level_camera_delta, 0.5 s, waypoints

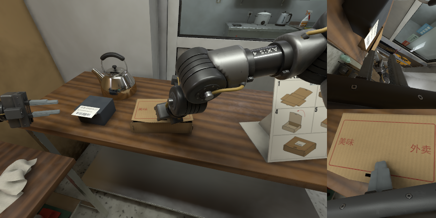R 11 352 397, -22 76 61, 94 0 34, 0. L -394 313 392, 88 21 41, 7 -94 33, 26. Base. Head 7 39. Camera 441, 0 63 77, 100 0 0

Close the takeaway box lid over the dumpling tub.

R500502494500500500500 L500500500 B500500500
